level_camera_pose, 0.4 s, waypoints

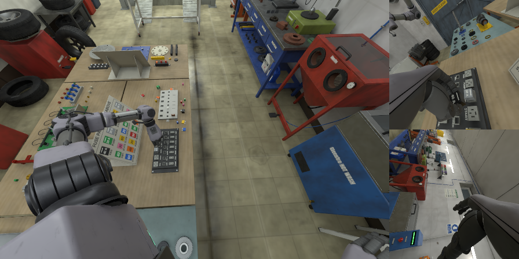R 507 494 -139, 95 30 -3, 19 -52 84, 96, tips 15 -12 123, 26 105 124, 5 106 125, -16 106 122, -40 102 103. L -260 794 351, -4 100 -1, -45 -1 89, 22, tips 14 -27 124, 22 -63 126, 5 -65 125, -12 -42 56, -28 -40 51. Base. Camera 1763, 0 87 49, 100 0 0
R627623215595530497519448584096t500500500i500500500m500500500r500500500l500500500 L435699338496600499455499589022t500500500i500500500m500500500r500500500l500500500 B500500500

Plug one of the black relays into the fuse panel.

L435701315494600499481500598007t503472490i499516495m500512495l500500501 B500501500
